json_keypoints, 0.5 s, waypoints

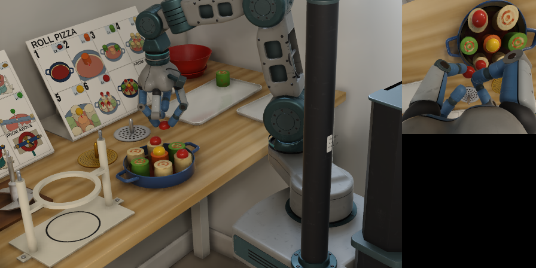R 507 89 105, -1 -2 -100, 75 66 -2, 20, tips 0 -19 157, 21 0 125, 0 20 159, -21 0 125. Camera -734 979 812, 70 -57 -44, -65 -76 -5
{"arm": {"points": [507.4, 91.5, 225.0, 491.7, 76.3, 105.3, 521.7, 102.6, 104.7], "thumb": [0.0, -19.2, 157.3], "index": [20.8, 0.0, 124.6], "middle": [0.0, 19.7, 158.7], "ring": [-20.8, 0.0, 124.6]}}

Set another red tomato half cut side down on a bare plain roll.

{"arm": {"points": [505.1, 177.7, 230.3, 495.5, 169.6, 110.3, 514.7, 186.3, 110.3], "thumb": [0.0, -12.3, 154.1], "index": [20.9, 0.0, 124.5], "middle": [0.0, 6.8, 153.1], "ring": [-20.9, 0.0, 124.5]}}
